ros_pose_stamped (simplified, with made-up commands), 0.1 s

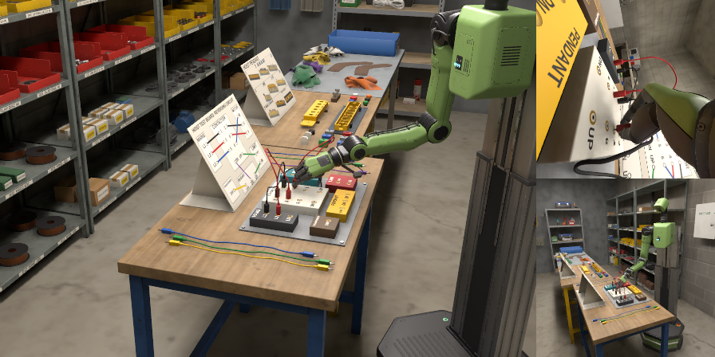R 522 -249 860, 56 -46 -68, 79 55 28, 1, tips 9 34 124, 16 54 126, 7 45 63, -10 43 56. Base. Camera 1140 1505 1676, -26 -88 -40, -96 28 1
pose: {position: {x: 0.5221, y: -0.2491, z: 0.8599}, orientation: {x: 0.472, y: 0.786, z: -0.059, w: 0.394}}
gripper: {position: 0.0005}
thumb: {thumb_x: 0.0087, thumb_y: 0.0342, thumb_z: 0.1243}
index: {index_x: 0.0163, index_y: 0.0540, index_z: 0.1263}
middle: {middle_x: 0.0067, middle_y: 0.0455, middle_z: 0.0625}
ring: {ring_x: -0.0102, ring_y: 0.0433, ring_z: 0.0561}
base: {forward: 0.0000, left: 0.0000, turn_left: 0.000}

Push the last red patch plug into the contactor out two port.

pose: {position: {x: 0.5212, y: -0.2511, z: 0.8548}, orientation: {x: 0.472, y: 0.788, z: -0.060, w: 0.390}}
gripper: {position: 0.0000}
thumb: {thumb_x: 0.0182, thumb_y: 0.0697, thumb_z: 0.1085}
index: {index_x: 0.0235, index_y: 0.0189, index_z: 0.1073}
ring: {ring_x: -0.0102, ring_y: 0.0433, ring_z: 0.0562}
base: {forward: -0.0002, left: 0.0000, turn_left: 0.000}
